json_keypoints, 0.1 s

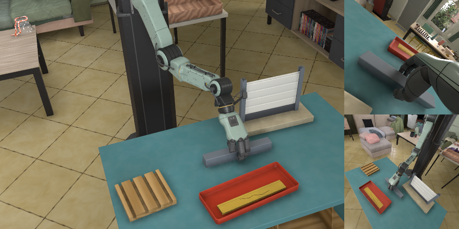R 658 373 831, 0 0 -100, 96 28 0, 50, tips 19 21 148, 31 90 150, 8 91 150, -13 48 80. Camera 1800 155 1900, -80 -2 -61, 3 100 -7
{"arm": {"points": [657.3, 372.4, 950.9, 624.2, 362.9, 830.7, 691.2, 382.4, 831.0], "thumb": [18.9, 21.5, 148.4], "index": [31.1, 90.2, 149.8], "middle": [7.9, 90.5, 150.0], "ring": [-13.4, 48.1, 79.5]}}

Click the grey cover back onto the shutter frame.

{"arm": {"points": [657.3, 372.4, 951.0, 626.7, 363.7, 830.9, 688.6, 381.7, 831.2], "thumb": [19.9, 26.0, 148.4], "index": [31.1, 87.2, 149.7], "middle": [7.9, 87.0, 150.0], "ring": [-13.4, 48.1, 79.6]}}
